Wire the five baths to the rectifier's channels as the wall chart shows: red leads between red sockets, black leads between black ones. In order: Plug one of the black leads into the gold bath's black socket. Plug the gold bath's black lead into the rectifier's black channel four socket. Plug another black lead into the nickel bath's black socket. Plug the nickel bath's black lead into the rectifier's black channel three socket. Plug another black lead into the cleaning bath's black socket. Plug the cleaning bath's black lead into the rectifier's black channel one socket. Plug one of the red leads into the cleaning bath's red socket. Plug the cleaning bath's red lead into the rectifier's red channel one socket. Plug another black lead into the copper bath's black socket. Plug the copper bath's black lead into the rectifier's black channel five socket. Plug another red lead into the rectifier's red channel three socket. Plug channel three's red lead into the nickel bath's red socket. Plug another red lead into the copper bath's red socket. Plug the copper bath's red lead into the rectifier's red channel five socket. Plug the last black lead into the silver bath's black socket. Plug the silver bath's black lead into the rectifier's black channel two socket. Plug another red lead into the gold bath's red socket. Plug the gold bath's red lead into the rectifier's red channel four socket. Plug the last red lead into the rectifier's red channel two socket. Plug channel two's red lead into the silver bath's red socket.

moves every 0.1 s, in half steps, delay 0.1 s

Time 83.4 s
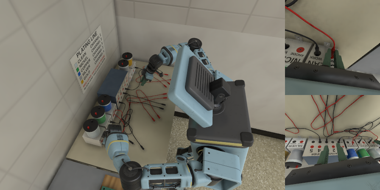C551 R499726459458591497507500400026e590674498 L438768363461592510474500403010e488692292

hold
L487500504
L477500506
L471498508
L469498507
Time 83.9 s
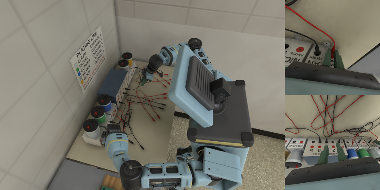C551 R499726459458591497507500400026e590674498 L437769363463592510474500404011e488693293

L472498506
L483500505
L492500502
L502500499
L504500499
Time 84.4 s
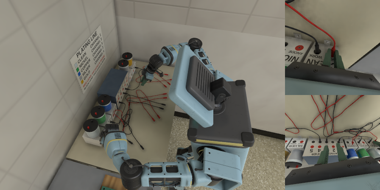C551 R499726459458591497507500400026e590674498 L436769363462592510474500404010e488693293

hold
hold
R502500499500500500518 L504500499500500500515
hold
hold
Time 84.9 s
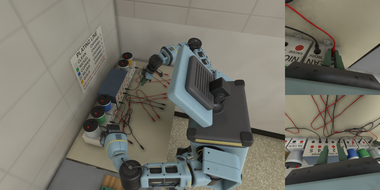C551 R498726459458591497507500400042e590674498 L436769363461592511474500404021e488693292

hold
R498504501500502500500 L502496499
R491520498500512500500 L512474492
R486536496500526500500 L524450481
R484542494500542500500 L534428459500504500500e506448440
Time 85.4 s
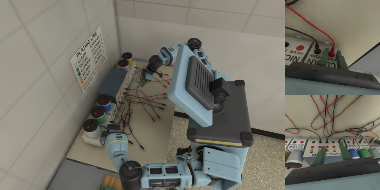C551 R497730459458591501498500400044e587674497 L439763361461591511474500404025e488690288

R484538494500554500500 L541418439500510500500
R486536494500558500500 L542416422500516500500
R486538494500560500500e440496477 L540422414500520500500
R486540494500560500500e437498474 L536428407498522501500
R484540494500558500500e436502470 L533432403500522500500
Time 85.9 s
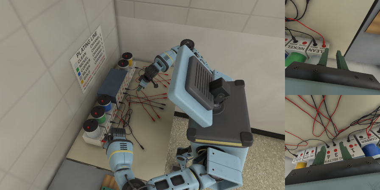C551 R493740458463591520452500412044e572674492 L449743344462591516461500408025e496678262

R484542496500558500500e435506466 L532438400500524500500
R484542496500560500500 L530440398500526500500
R486544496500560500500 L524452408499522498500
R484542494500558500500 L519462426500514500500
R484542496500558500500 L511478457500508500500
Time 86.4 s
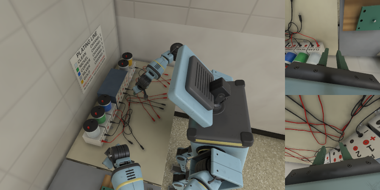C551 R489752456481591537411500455044e555678483 L457727317465590525443500418025e513677237

R485542498500558500500 L503492482
R485540498500558500500e454524461 L499498496
R485540498500556500500e456524460
R485546500500548500500
R488550501500536500500
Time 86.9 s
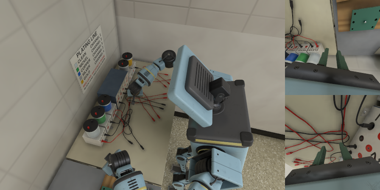C551 R485763456501591542400500502044e543686473 L458726315465591525442500419025e515678235

R492534502500518500500
R496514501
R498502501500500500500
hold
hold
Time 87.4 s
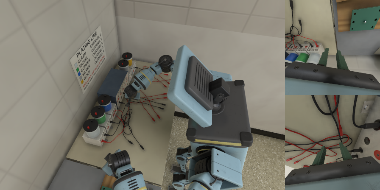C551 R483769456506591542401500514044e541689471 L458726315465590525442500419025e515678235

R508512523500494500500
R514524544501490502500
R512530536
R503526512500498500500
R494516500
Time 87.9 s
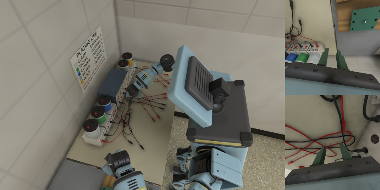C551 R486774463504591542400500509044e544692474 L458726315465591525442500419025e515678235

R485506500
R478502502e487498483
R473500501
R471498500
R474502497
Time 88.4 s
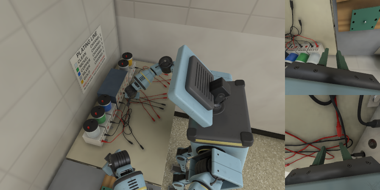C551 R480775463504591542400500509044e541693470 L458726315465590525442500419025e515677235

R482500486
R491500476
R495502468
R497506466
R497510468
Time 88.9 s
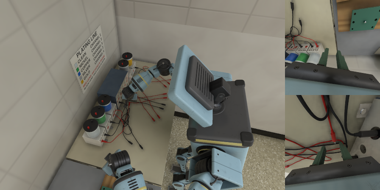C551 R477775456504591542400500509044e538694466 L458726315465591525442500419025e515677235

R499512473
R499512482
R499510490
hold
R501508496
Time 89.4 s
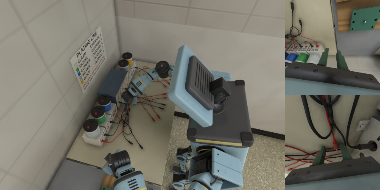C551 R477777453504590543400500509044e536696463 L458726315465591525442500419025e515677235

hold
hold
R500504492498500501480
R499502488
R499504488
R499506496
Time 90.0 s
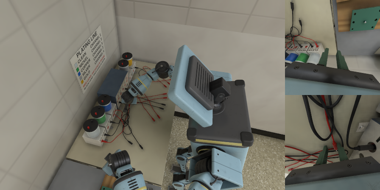C551 R476777451504590543400499509024e536696462 L458726315465591525442500419025e515677235

R499506498
hold
hold
hold
R499506498498500501476
hold
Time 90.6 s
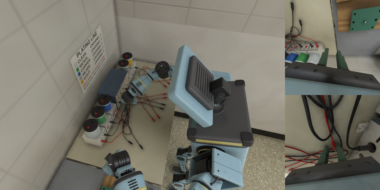C551 R477777451504590543400500509024e536696463 L458726315465591525442500419025e515677235

hold
hold
hold
hold
R498492501500500500500
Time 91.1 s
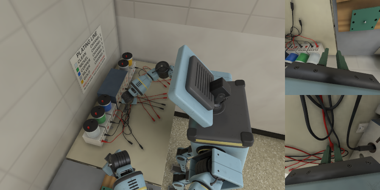C551 R477777451504591542400500509011e536696463 L458726315465591525442500419025e515677235

R498468499e499474504
R495438497500492500500e505456511
R496422495500476500500e511450518
R496424493500462500500e517450522
R496442493500454500500
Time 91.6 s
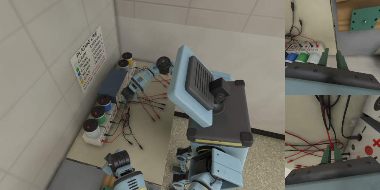C551 R476761449495591542401499489011e538686466 L458726315465591525442500419025e515677235

R494456493500448500500
R492460494500446500500
R492466492500446500500
R492470492500446500500e523476523
R492476492500446500500e525478522
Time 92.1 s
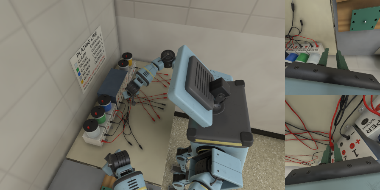C551 R474752447477591536416500446011e544679473 L458726315465591525442500419025e515677235

R492480492500446500500e525486522
R492486492500446500500e525494524
R492494494500446500500e523500523
R490498494500446500500e523502523
R488504495500446500500e520506519
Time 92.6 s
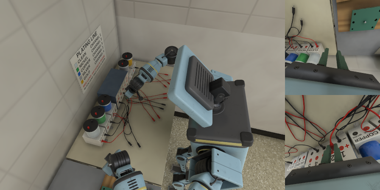C551 R471748445462590520453500412011e551677479 L458726315465590525442500419025e515677235

R488526495500456500500e512518513
R486546496498472501500e498524501
R489550497500488500500
R494530500500496500500
R498510501
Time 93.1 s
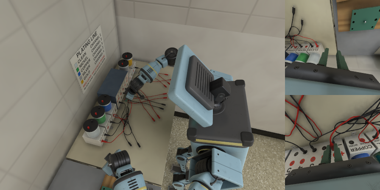C551 R468758445459591511475500403011e551682480 L458726315466591525442500419025e515677235

R500500500
hold
hold
hold
R487496504499500498500
R472494506
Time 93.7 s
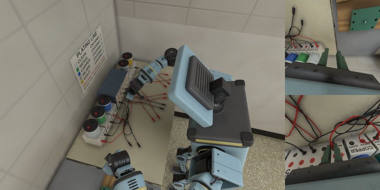C551 R468758444459591511475500403011e550682479 L458726315465591525442500419025e515677235

R467496507499502498500
R471500508
R477500506
R483500505
R487500504
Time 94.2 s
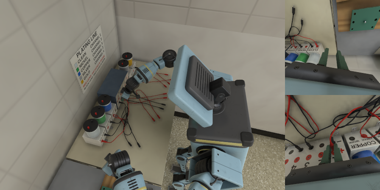C551 R460757446460591511474500404011e547683476 L458726315465591525442500419025e515677235

R488500503
hold
hold
hold
hold
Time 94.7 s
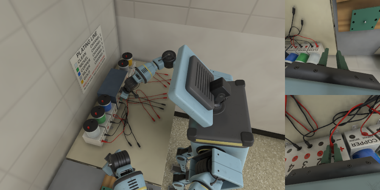C551 R459757447460591511474500404011e546684475 L458726315465591525442500419025e515677235

R487500504
R477500506
R473500508
R473502508
R479500506
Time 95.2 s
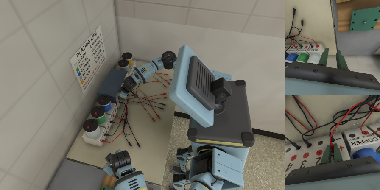C551 R457757447462592511474500404011e544684474 L459726315465590525442500419025e515677235

R481500505
R490500503
R500500500e506492507
R502500499
hold
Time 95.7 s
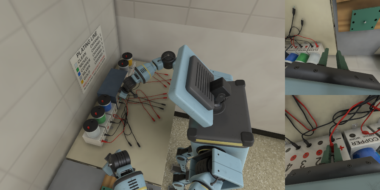C551 R457757447461591511474500404011e545683475 L458726315466591525442500419025e515677235

hold
R500500500500500500515
hold
hold
hold
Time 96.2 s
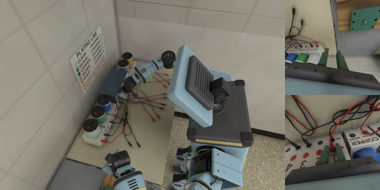C551 R458757447460591511474500404026e545684475 L458726315465591525442500419025e515677235

R501496498
R513478488
R524462475500496500500
R530460452501482502500
R532470435500464500500
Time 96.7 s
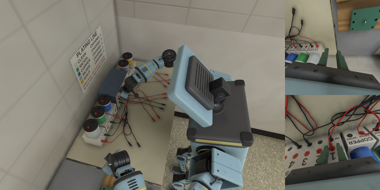C551 R462751441459591509479500402026e547680476 L458726315465591525442500419025e515677235

R524480437500452500500e508486506
R516490448500446500500e505492505
R514498453500444500500e503500503
R513500451498442501500
R511502449498442501500
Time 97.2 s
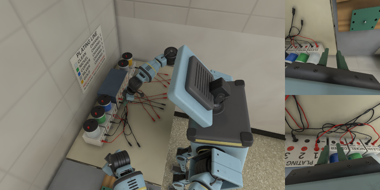C551 R467748428459591491523500403026e549679478 L458726315465591525442500419025e515677235

R511504449500444500500
R510506447500444500500
R510508447500444500500
R510510445500444500500
R510510445500442500500e477518477
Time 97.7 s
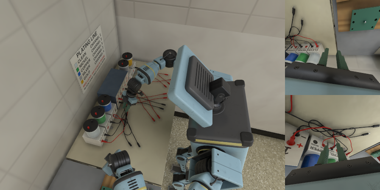C551 R469749414470591472569500427026e545684475 L458726315465591525442500419025e515677235

R510512445498442501500e474518472
R507512444498444501500
R507514444500444500500
R508516446501444502500
R508516446499444502500
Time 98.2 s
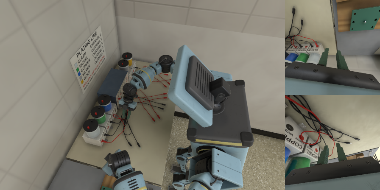C551 R472753397491591459597500478026e537691466 L458726315465591525442500419025e515677235

R508518448498444501500
R506516448500442500500e467518441
R507518450500442500500e465514435
R507518450500444500500
R507522452500444500500
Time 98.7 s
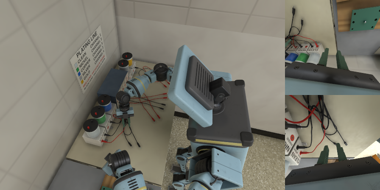C551 R474758385511591459597500525026e529697450 L458726315465591525442500419025e515678235

R508524446499444502500
R510532441498448501500
R512538440500466500500
R512542447501484502500
R508530469501494502500
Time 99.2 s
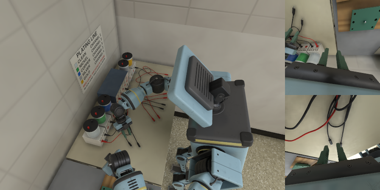C551 R476766370527590467578500563026e524703430 L458726315465591525442500419025e515677235

R503514489
hold
R500502500
hold
hold
R503516495e500502494
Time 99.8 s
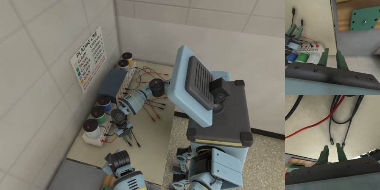C551 R477769367527591467577500564026e524705429 L458726315465591525442500419025e515677235

R506532490e501510487
R508540485
R510540485
R507526490
R503512497
